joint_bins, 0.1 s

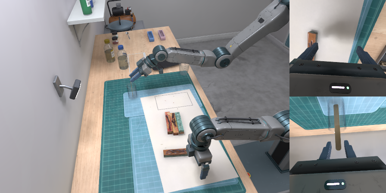R joints 45 5 62 3 -54 1, 893 -303 1047, 79 -5 -61, 6 100 0, 36. L joints 45 0 64 0 -109 0, 725 240 976, 0 0 -100, 0 100 0, 110. Torso joints 868. Camera 959 630 1714, -10 -75 -66, -98 20 -7

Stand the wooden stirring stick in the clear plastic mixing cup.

128 128 127 128 129 128 83 128 128 128 128 128 128 255 128
